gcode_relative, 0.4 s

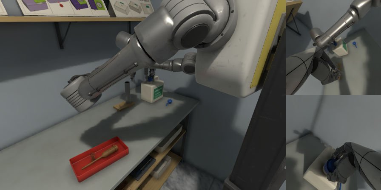R 761 -170 201, 1 1 -100, 33 -95 -1, 44, tips 14 20 134, 26 79 135, 7 80 135, -11 45 61. L 564 100 332, 8 7 -99, -65 76 0, 7, tips 16 -34 134, 17 -66 135, 7 -48 68, -11 -47 60. Base. Camera -183 546 629, 74 -51 -44, -57 -82 0

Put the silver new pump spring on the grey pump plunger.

T1 G91 G1 X0.3 Y-0.5 Z-0.2 A0.1 B-0.1 C4.2 S46.6
T1 M100 (thumb) 0.0 -6.2 0.0
T1 M100 (index) 0.1 4.8 0.2
T1 M100 (middle) -0.5 4.8 0.3
T1 M100 (ring) 0.0 -0.6 1.1
T2 G91 G1 X0.1 Y0.5 Z-0.1 A0.0 B0.0 C0.0 S0.0
T2 M100 (thumb) -0.1 5.6 2.1
T2 M100 (index) -0.6 -4.2 1.2
T2 M100 (middle) 0.1 0.0 1.1
T2 M100 (ring) 0.0 1.0 1.1
